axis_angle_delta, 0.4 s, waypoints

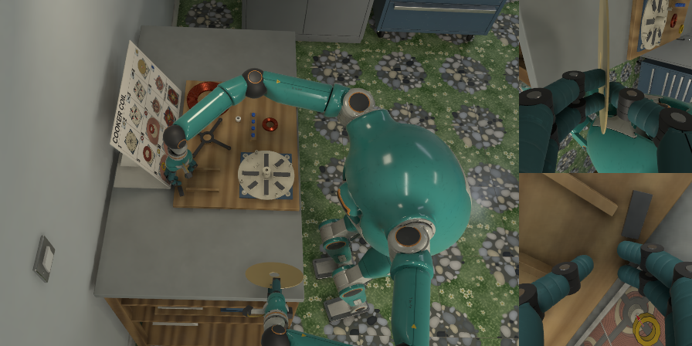R 647 -239 36, 0 1 -100, 93 36 0, 20, tips 0 -19 145, 12 18 147, -12 18 147. L 447 237 176, -21 -74 -64, -17 -62 77, 0, tips 0 7 145, 12 -7 146, -12 -6 146. Base. Camera 644 660 1552, -15 -49 -86, -98 21 4

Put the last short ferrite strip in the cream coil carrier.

right position: 0.0 0.0 -0.4; gripper: 2.0; thumb: 0.0 0.0 0.0; index: 0.0 0.1 0.0; middle: 0.0 0.0 0.0
left position: 0.0 0.0 0.0; rotation: -0.16 0.28 0.95 0.1; thumb: 0.0 -1.4 -0.8; index: 0.0 0.7 -0.2; middle: 0.0 0.7 -0.3
base: 0.0 0.0 0.0
